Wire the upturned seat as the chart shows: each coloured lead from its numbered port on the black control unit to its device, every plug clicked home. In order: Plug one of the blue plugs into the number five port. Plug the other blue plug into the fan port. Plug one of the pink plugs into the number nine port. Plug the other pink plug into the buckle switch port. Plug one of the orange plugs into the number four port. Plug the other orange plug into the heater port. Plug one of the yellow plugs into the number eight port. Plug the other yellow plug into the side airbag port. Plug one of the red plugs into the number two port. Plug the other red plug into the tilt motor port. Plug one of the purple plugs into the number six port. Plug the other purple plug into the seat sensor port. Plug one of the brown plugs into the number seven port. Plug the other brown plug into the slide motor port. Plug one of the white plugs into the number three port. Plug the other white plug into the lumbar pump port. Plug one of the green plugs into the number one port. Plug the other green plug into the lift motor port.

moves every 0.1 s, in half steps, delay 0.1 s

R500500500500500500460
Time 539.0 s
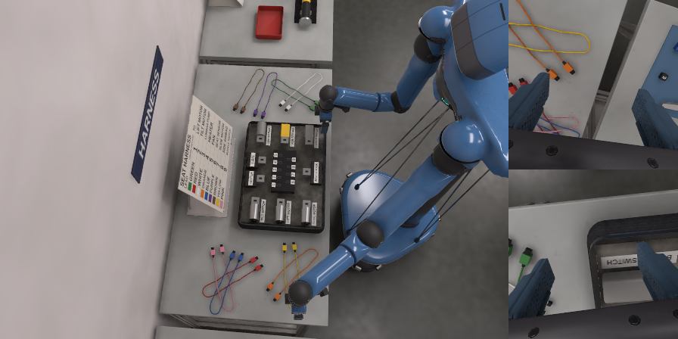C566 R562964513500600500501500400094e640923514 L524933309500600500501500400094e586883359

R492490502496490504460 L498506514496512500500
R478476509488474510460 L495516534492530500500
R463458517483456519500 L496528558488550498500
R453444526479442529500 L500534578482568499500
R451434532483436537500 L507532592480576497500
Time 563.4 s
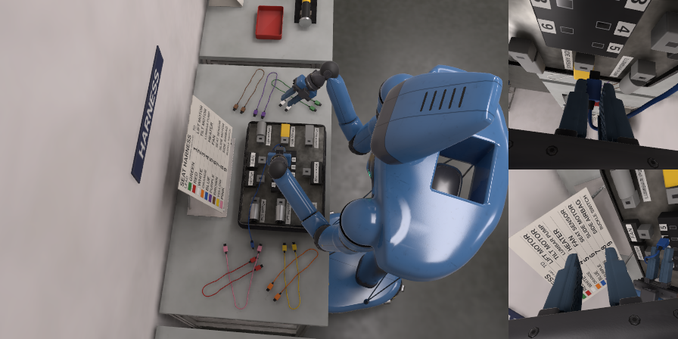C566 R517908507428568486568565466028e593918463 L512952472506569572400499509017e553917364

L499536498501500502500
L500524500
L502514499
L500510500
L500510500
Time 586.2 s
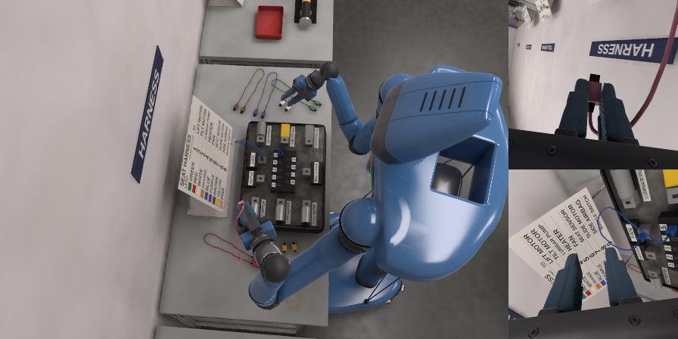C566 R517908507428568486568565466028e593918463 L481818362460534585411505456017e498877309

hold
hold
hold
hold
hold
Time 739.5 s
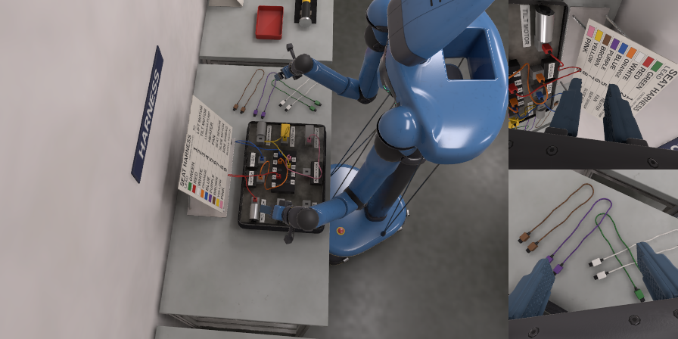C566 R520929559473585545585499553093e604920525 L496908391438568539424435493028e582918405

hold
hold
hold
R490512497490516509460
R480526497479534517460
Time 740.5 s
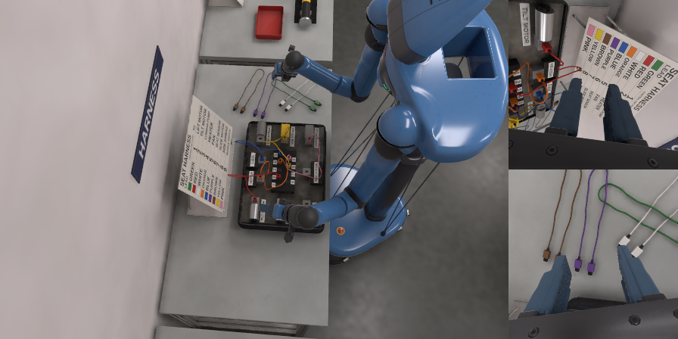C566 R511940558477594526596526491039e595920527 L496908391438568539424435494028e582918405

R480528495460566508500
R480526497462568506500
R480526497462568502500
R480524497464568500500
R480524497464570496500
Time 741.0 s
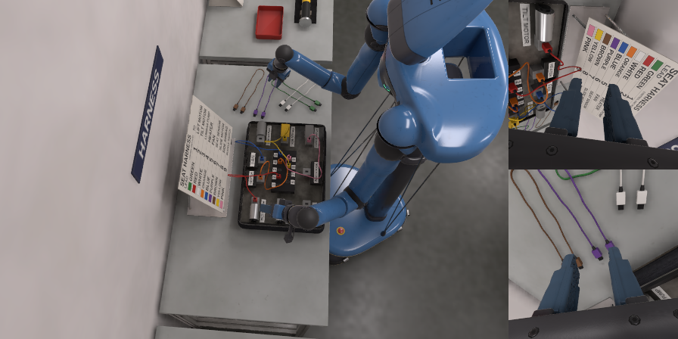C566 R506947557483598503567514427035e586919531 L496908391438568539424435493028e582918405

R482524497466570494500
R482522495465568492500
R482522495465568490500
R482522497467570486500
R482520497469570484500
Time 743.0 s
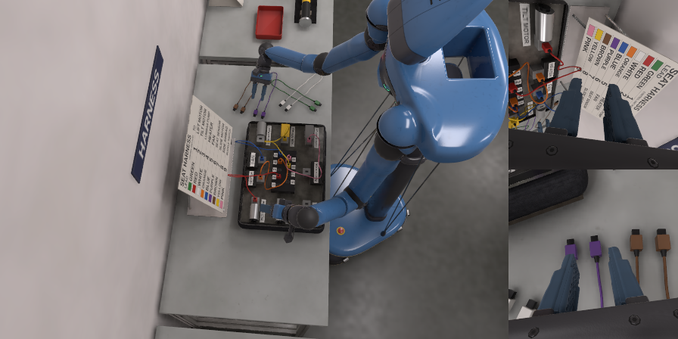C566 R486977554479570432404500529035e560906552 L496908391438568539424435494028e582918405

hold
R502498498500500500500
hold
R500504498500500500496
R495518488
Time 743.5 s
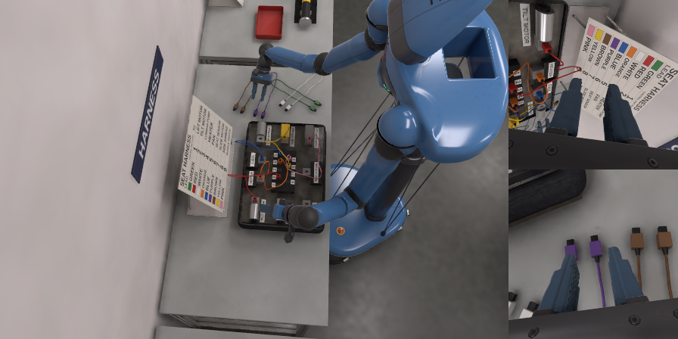C566 R486977553479571432404500529035e561906552 L496908391438568539424435493028e582918405

R491532476
R490538470502502500500
R492538470
R495534476
R495528486
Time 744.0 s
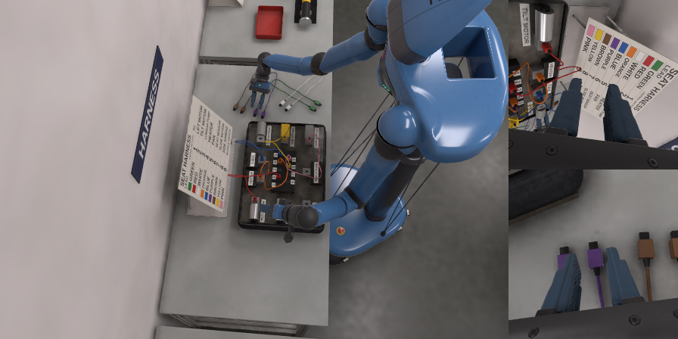C566 R484987546479571433405500530031e556904551 L496908391438568539424435493028e582918405

R498522494
R498514498500500500469
R500506500
hold
hold
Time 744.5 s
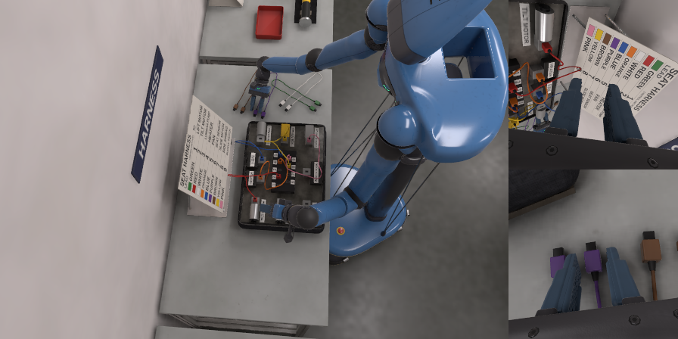C566 R484990545479571433405500530018e552901553 L496908391438568539424435494028e582918405

hold
R500500500
R500498500
R500480500
R502460498500498502500
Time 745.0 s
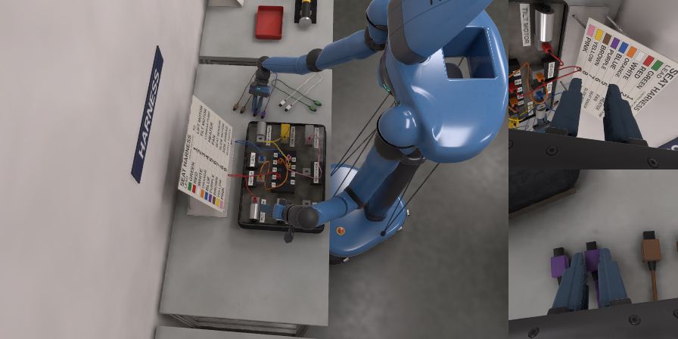C566 R483988545479571433405500530017e554903552 L496908391438568539424435494028e582918405

R512446493503490510500
R523436487507482518500
R529432482507478522500
R537428476510468530500
R548424469514460537500
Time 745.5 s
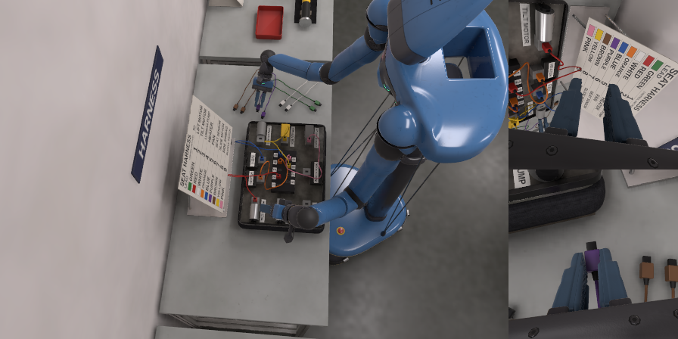C566 R490971542478572434402481512017e571913542 L496908391438568539424435493028e582918405

R556420463517452545500
R560416461517446551500
R562414456517442555500
R561418451519438555500
R555428441519436553500
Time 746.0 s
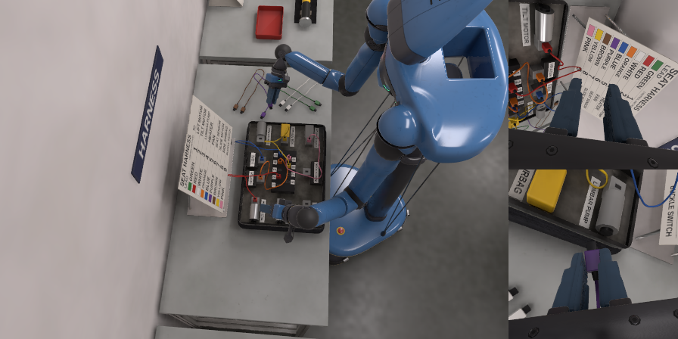C566 R506948530475573436429441460017e590919531 L496908391438568539424435493028e582918405

R544440423517436551500
R531456408515434551500
R520472397515434551500
R512482389515434549500
R512486385513432547500
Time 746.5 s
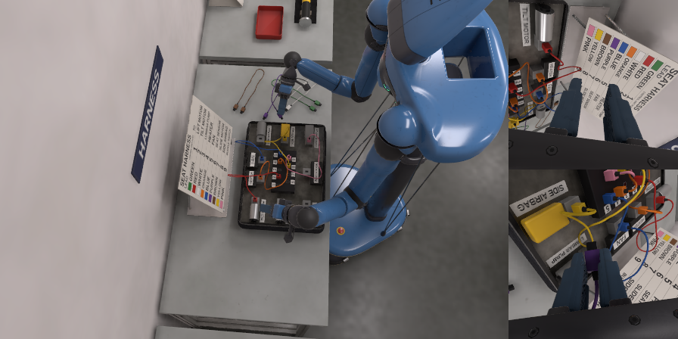C566 R514938505480573435498433426017e599920526 L496908391438568539424435493028e582918405

R512486383513430547500
R512486383511432547500
R509484381509432548500
R509484379507434550500
R511484375505436552500
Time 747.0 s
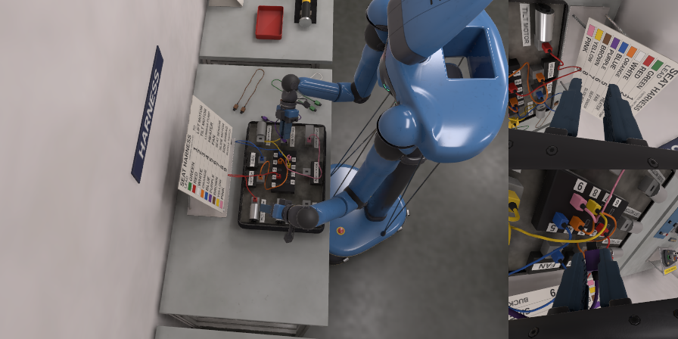C566 R517934472490574433570457442017e596920525 L496908391438568539424435494028e582918405

R511486373503438552500
R511504381501442548500
R508538397498448544500
R506564428498460536500
R504570466497476522500
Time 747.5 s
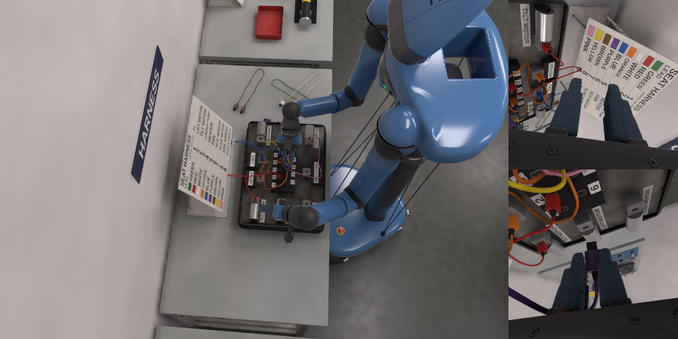C566 R519940443494571430599495486017e591919521 L496908391438568539424435493028e582918405

R502556492499488512500
R500528500
R500508502
hold
hold
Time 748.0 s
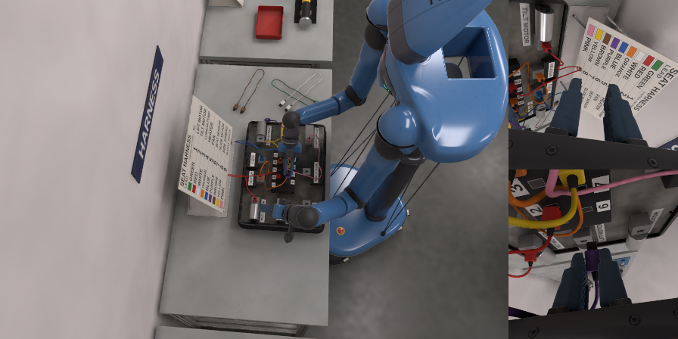C566 R520948443494571429600500491017e593919521 L496908391438568539424435494028e582918405

hold
R518506501502494500500
R532516500504492500500
R524528501
R508538502502498500500
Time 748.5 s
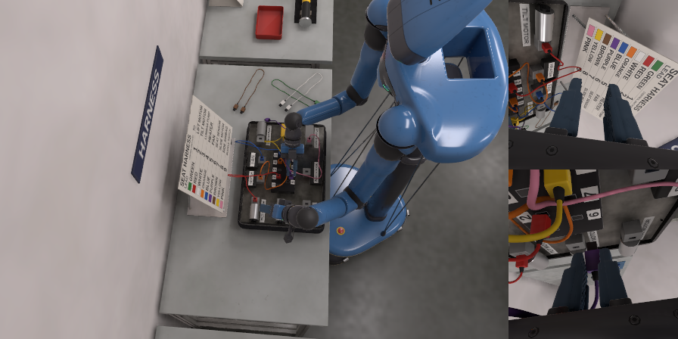C566 R524951443496572431600500495017e595920522 L496908391438568539424435493028e582918405

R502538500
R498532500
R488522501
R476510501
R472502502
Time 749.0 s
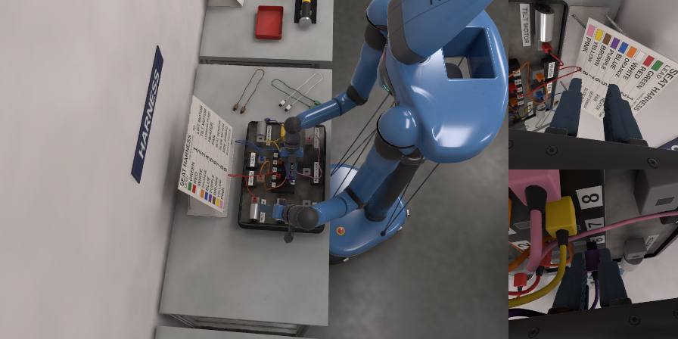C566 R522959443497572431600500495017e593920522 L496908391438568539424435493028e582918405

R474500503
R490498503500500502500
R508498500
hold
hold
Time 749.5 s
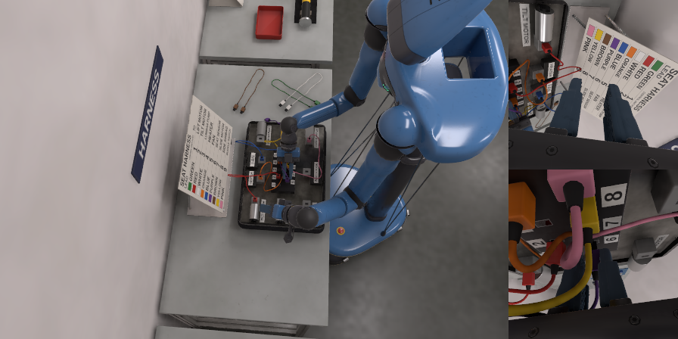C566 R520959443496572431600501495017e592919521 L496908391438568539424435493028e582918405

hold
R500500500
hold
hold
R502504500
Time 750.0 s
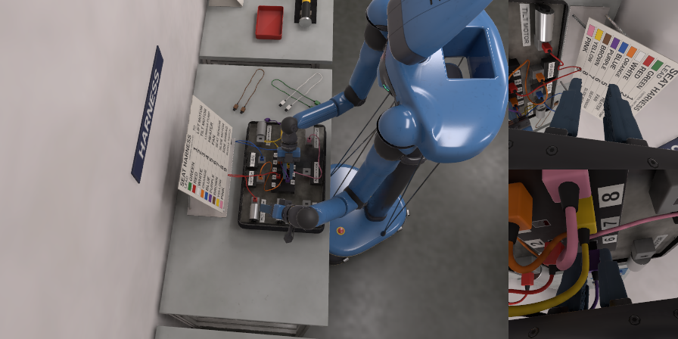C566 R520959443496572431600501495017e592919521 L496908391438568539424435493028e582918405

R502508502
R500512502
R500518502
R500524500
R500528500
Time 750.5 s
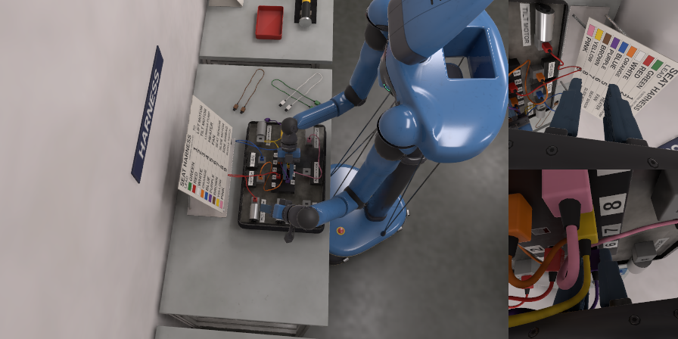C566 R520961443496571430600501495017e592919521 L496907391438568539424435494028e582917405

R500526500
hold
hold
R500510500
R500502500506500498510
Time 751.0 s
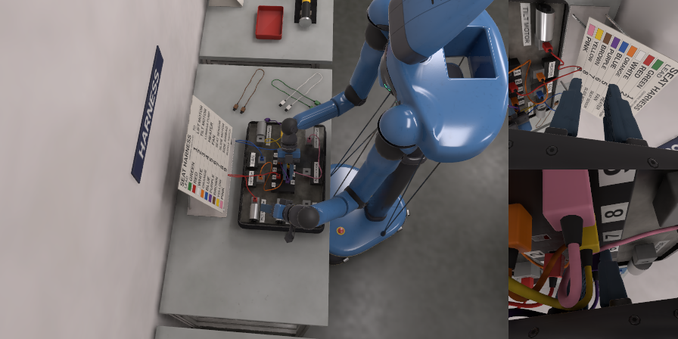C566 R520962443496571430600501495017e592919521 L497908391438568539424435493028e583918405

R500502500504500498507
hold
hold
R502500500
hold
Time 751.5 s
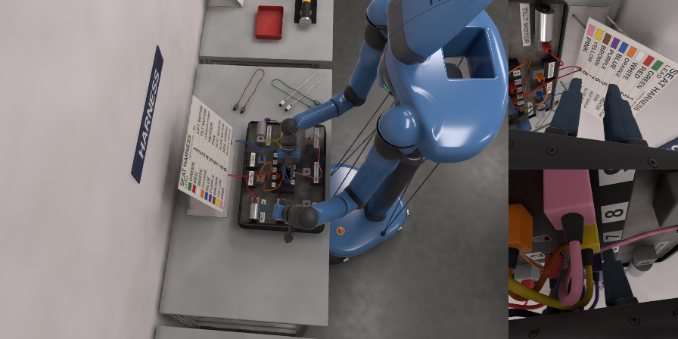C566 R520962443497572431600500495024e592919521 L496908391438568539424435494028e582918405

R500496502
R501476516498500502500
R502454532498500504506
R503434548502498504500
R501420556512496501500
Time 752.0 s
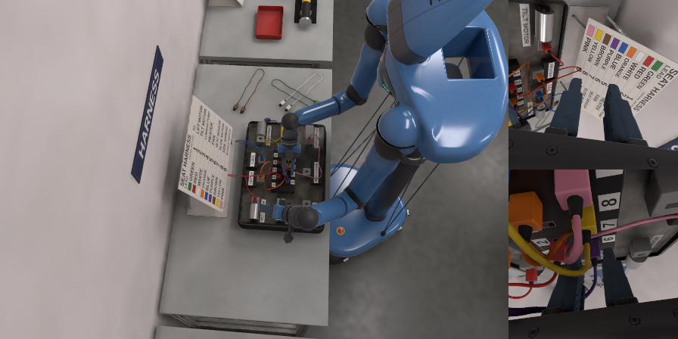C566 R520953450495572431600502496026e595920523 L496908391438568539424435493028e582918405

R497414556530494500500
R488420545548494499500
R464452504556502497500
R448488463554510497500
R460522460544510496500
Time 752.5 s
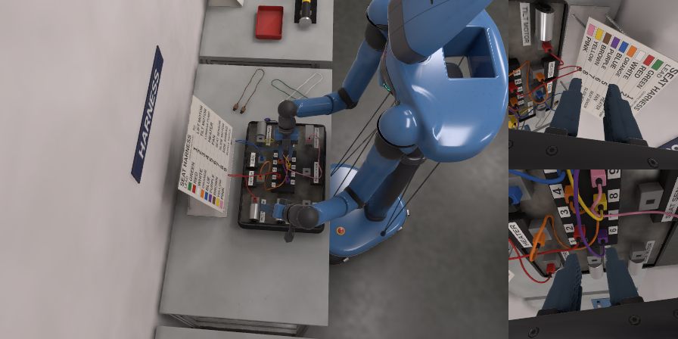C566 R514938455497594465600502496030e578916512 L496907391438568539424435494028e582918405

R481542477530508494500
R494530494516506495500
R500508502
hold
hold
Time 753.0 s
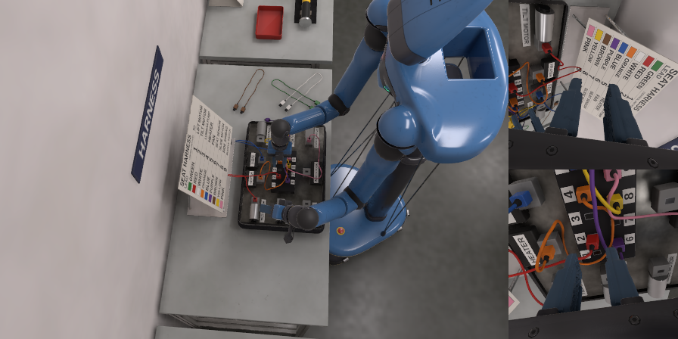C566 R511944452499598480600500492030e573914507 L496907391438568539424435494028e582918405

R500516496500500500490
R498534492
R497542490
R498540492498500502500
R500538494
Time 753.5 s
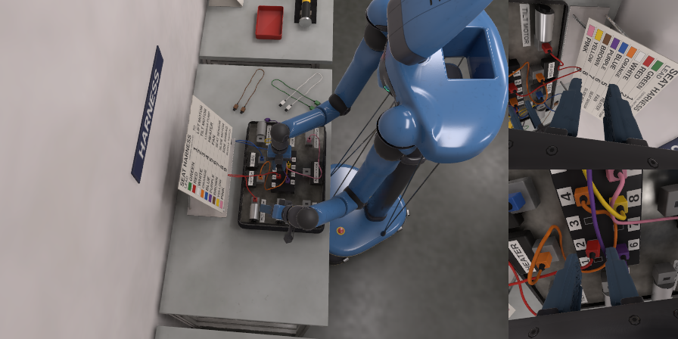C566 R510952450498598479600500492019e575914507 L496908391438568539424435493028e582918405

R500536494500500500491
R500524496500500500500
R500510498
R500508500
R502514500
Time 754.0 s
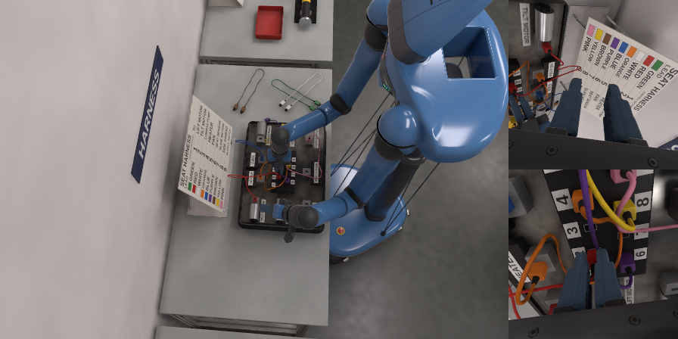C566 R510958450498598479600500492010e575914507 L496908391438568539424435493028e582918405

R502518500
R500518500
hold
R498512500
hold
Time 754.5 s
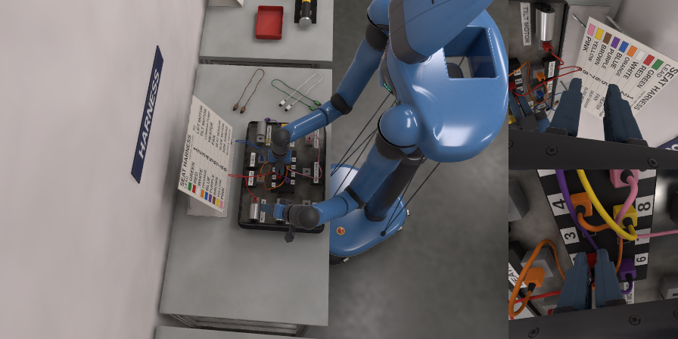C566 R511960450498598479600500492011e576914508 L497907392438568539424435494028e583918405

hold
R498500498500502500513
R498484500500502500517
R498458504
R499434510
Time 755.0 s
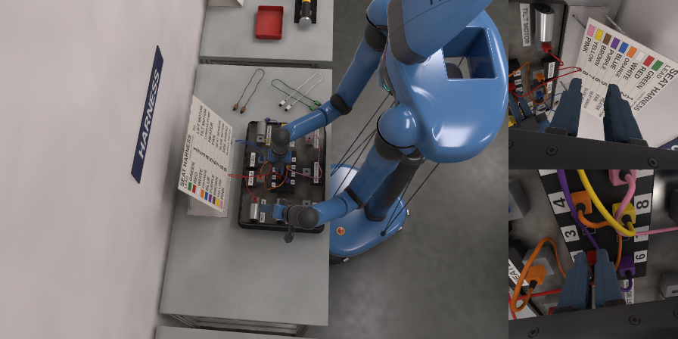C566 R510956450498598479600500492016e575915508 L496908391438568539424435493028e582918405

R501424514
R503430514
R502458508
hold
hold
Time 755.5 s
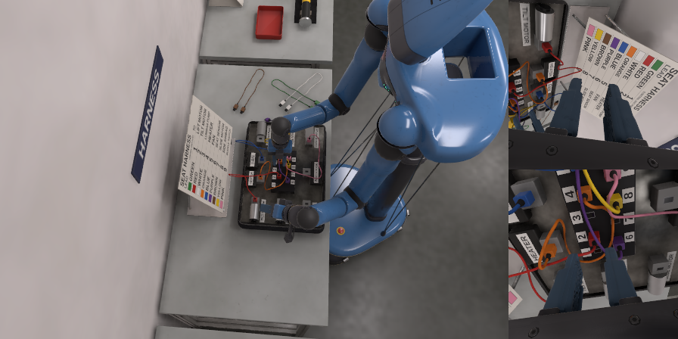C566 R511942453498598479600500492028e573914507 L496907391438568539424435493028e582918405

hold
R497484516493496514508
R494468538487490525500
R490480577495484524500
R484500609507480520500
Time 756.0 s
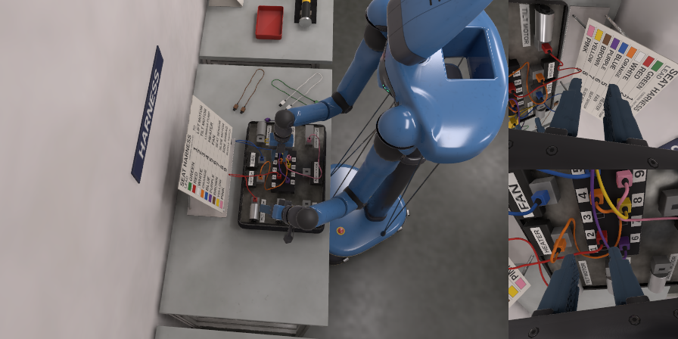C566 R509938461486595473599514498036e579916513 L496908391438568539424435493028e582918405

R481512621513476515500
R481518623517472515500
R481520623521470513500
R481520625523468509500
R481518625522468507500
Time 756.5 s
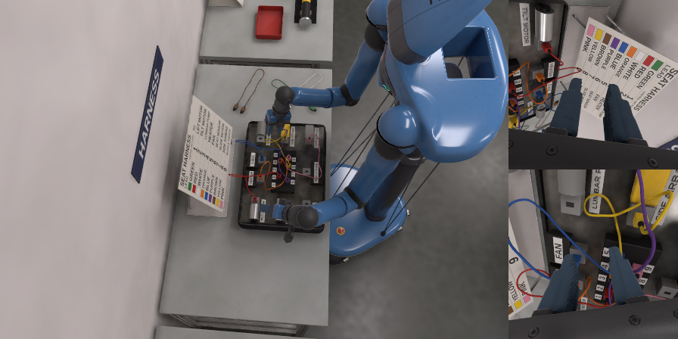C566 R504942495480597484593524528036e586919522 L496908391438568539424435493028e582918405

R483522625524468505500
R483536621524468501500
R484554611522470495500
R485578591517472489500
R488594569513474483500
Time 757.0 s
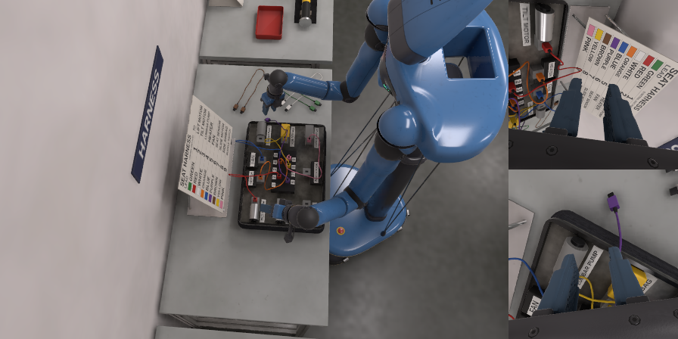C566 R499955526485599496581514557036e585919526 L496907391438568539424435494028e582918405

R494588542509482477500
R499570522505488476500
R499540510501494484500
hold
R502500500
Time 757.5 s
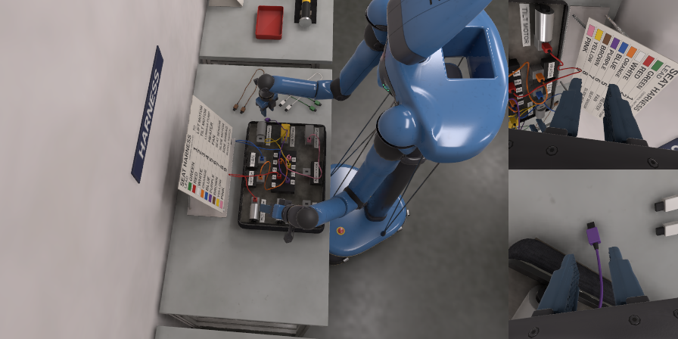C566 R498970532501600499575500566036e577917527 L496908391438568539424435493028e582918405

hold
hold
hold
R498474500500500506518
R498444500501500514500
